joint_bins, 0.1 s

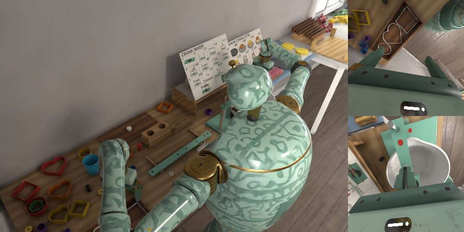R joints 118 78 -117 59 -117 107 36, 407 -663 1062, 1 1 -100, -100 0 -1, 7. L joints 91 103 -69 137 -122 126 -70, 256 415 1118, -1 1 -100, -86 -50 0, 110. Torso joints 372. Base. Camera -276 655 1943, 56 -51 -65, -67 -74 0

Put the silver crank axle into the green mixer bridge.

127 128 128 127 129 127 128 1 128 128 128 128 128 128 128 255 128 128 128 128
